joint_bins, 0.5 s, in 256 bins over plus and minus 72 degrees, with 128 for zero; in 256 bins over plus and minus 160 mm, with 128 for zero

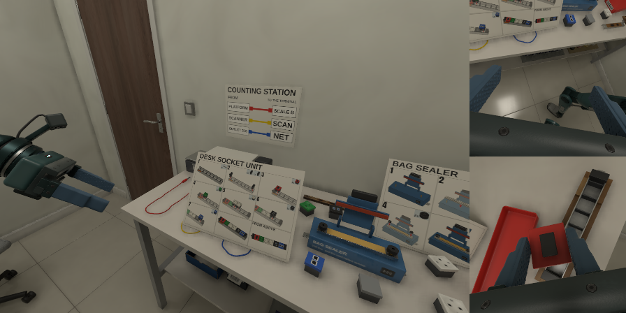R joints 85 124 -86 93 -122 71 64, 143 -796 227, 0 -62 -78, -100 -3 2, 44. L joints 58 58 -27 102 -68 89 -17, 455 225 342, 15 -74 -66, -88 -40 24, 110. Torso joints 402. Base. Camera 121 -9 564, 91 -8 -41, -9 -100 0

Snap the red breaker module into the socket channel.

130 136 117 131 135 104 103 89 128 128 128 128 128 128 128 255 128 128 128 128
